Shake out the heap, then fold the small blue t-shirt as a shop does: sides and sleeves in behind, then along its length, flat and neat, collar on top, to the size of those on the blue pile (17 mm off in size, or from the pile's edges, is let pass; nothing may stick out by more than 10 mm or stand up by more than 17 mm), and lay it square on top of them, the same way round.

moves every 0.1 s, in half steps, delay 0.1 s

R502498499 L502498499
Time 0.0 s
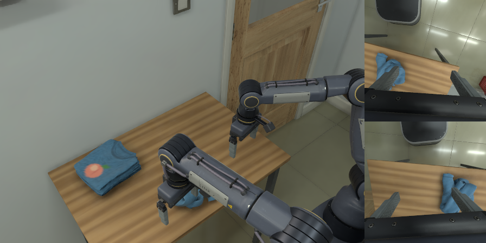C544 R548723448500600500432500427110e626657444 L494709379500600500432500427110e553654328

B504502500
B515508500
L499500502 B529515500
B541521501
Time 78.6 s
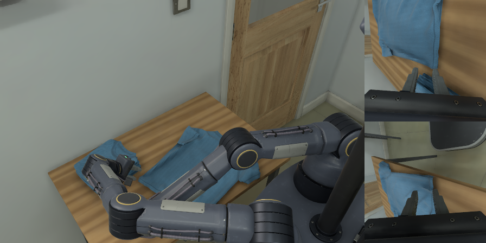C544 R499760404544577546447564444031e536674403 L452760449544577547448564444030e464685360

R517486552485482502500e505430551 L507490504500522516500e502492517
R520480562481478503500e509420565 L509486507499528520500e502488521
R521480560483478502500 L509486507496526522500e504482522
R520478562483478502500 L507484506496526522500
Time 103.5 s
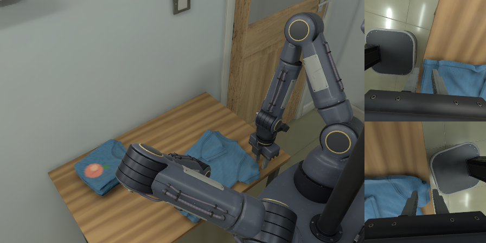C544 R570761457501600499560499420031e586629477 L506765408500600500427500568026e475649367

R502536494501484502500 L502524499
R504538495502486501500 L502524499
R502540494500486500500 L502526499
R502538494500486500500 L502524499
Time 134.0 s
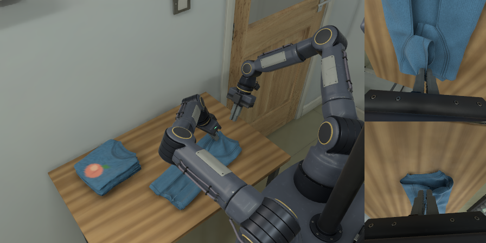C544 R549754514470589467573499432006e622655503 L530763495542590510435522573004e493686416

L493522509497502495500
L494520507497502497500
L497512503
hold
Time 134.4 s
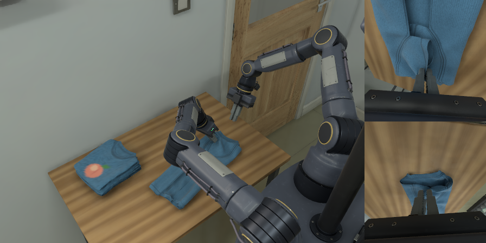C544 R549754514470589467573499432006e622655503 L529767497545589508437525573004e496691418

hold
hold
L501500496501500498500
L501502498
L498504499498500501500
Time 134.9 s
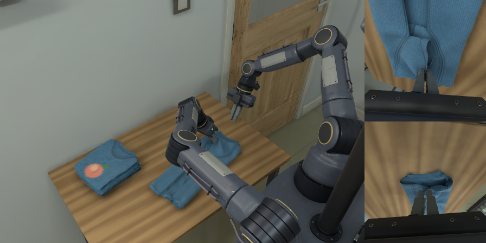C544 R549754514470589467573499432006e622655503 L529768497545589507437526573004e497692418

L498506501495502503500
L499510502495502503500
L500508500496500501500
hold
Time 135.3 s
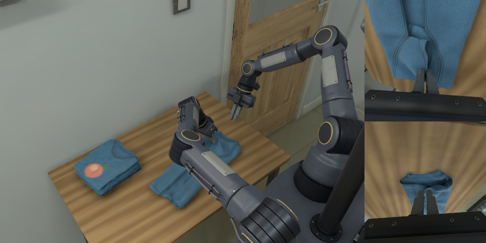C544 R549754514470589467573499432006e622655503 L528770498544590504437527573004e501694421

hold
L501498498500500500522
hold
hold
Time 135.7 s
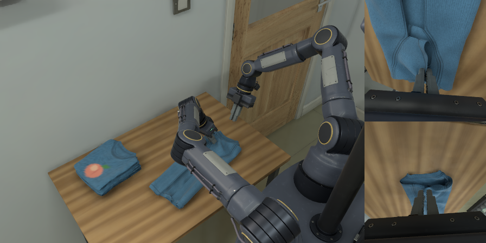C544 R549754514470589467573499432006e622655503 L528770498544590503437528572004e501694421

hold
hold
hold
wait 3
L496498501501498504500
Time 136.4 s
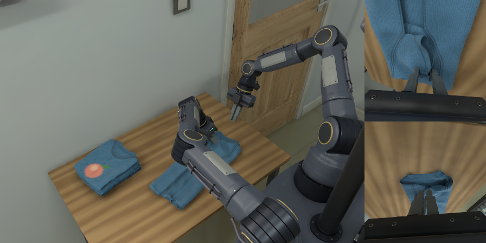C544 R549754514470589467573499432006e622655503 L528770498544590503437528572026e501694421

L490498506501498511500
L487498511504496516500
L484500514506496516500
L482500514508496515500
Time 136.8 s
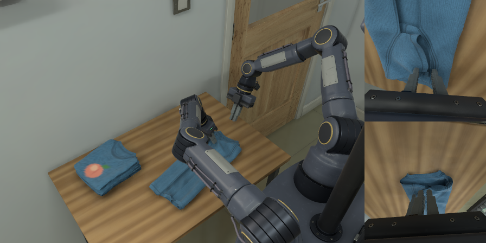C544 R549754514470589467573499432006e622655503 L526771501535593506433520571026e502691422

L481498516510496515500
L482498514508494517500
L482500514508494517500
L482500514508494517500
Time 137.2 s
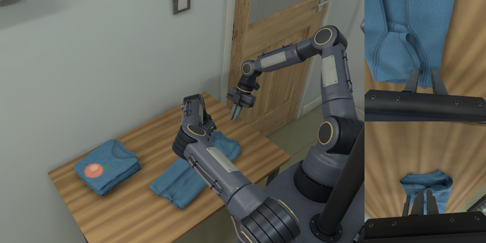C544 R549754514470589467573499432006e622655503 L522771504524596513429508570026e503688423

L482496512508496515500e500494500
L483478502506498510500
L483460487
L482450481
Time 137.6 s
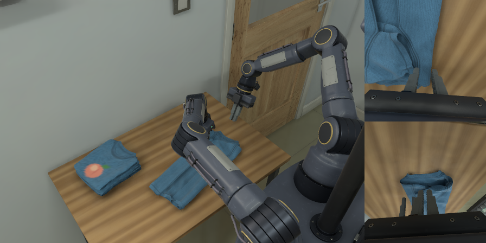C544 R549754514470589467573499432006e622655503 L518767505517597517427500569026e501684421

L485452479
L484452481
L486454482
L491470487
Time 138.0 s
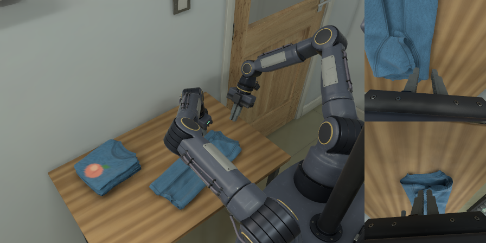C544 R549754514470589467573499432006e622655503 L515757502517597517427500568026e496676417

L498488493
hold
hold
R496494501506490502530 L494494467499486498510
R493492502512478501500 L488492437495472496500
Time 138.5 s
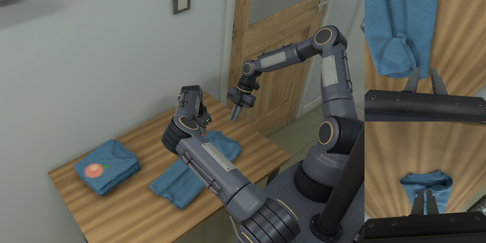C544 R549754514470589467574499432006e622655503 L514756501517597517427501568026e494674415

R491490504515474500500 L482490421493464496500
R493492504515474500500 L484490421493464496500e464458449
R494494507514474502500 L486490423493466496500e470460450
R494492507514474502500 L486492423492466498500e476460452
